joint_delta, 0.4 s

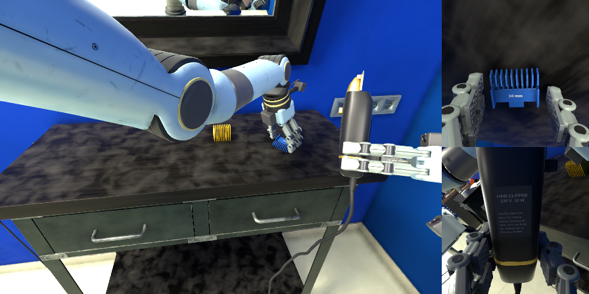R joints 42 -9 43 74 -96 -62, 529 73 140, -23 96 -15, 83 12 -55, 39. L joints 52 3 38 10 -68 159, 708 249 23, 36 -11 -93, 29 96 -1, 65. Torso joints 523. Camera 144 54 362, 67 51 -54, 60 -80 0

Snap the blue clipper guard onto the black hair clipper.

R500500501502499499491 L510497464496528497500
